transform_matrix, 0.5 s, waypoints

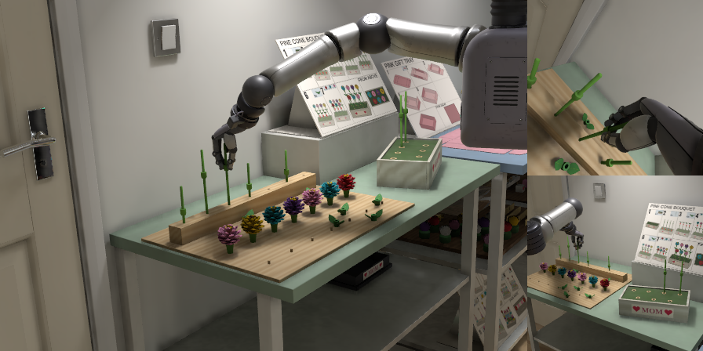R 658 -43 906, 0 0 -100, 95 -31 0, 6, tips 12 29 105, 20 48 106, 5 48 106, -8 34 51. Base. Camera -15 1337 1311, 37 -89 -27, -93 -38 -5
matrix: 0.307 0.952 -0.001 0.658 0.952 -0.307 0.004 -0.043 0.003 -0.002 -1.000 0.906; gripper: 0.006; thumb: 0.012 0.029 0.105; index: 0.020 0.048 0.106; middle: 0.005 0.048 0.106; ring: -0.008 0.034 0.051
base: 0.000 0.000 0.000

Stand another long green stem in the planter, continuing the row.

matrix: 0.307 0.952 -0.001 0.655 0.952 -0.307 0.004 -0.045 0.003 -0.003 -1.000 0.965; gripper: 0.000; thumb: 0.013 0.037 0.103; index: 0.019 0.044 0.104; middle: 0.005 0.044 0.104; ring: -0.008 0.035 0.050
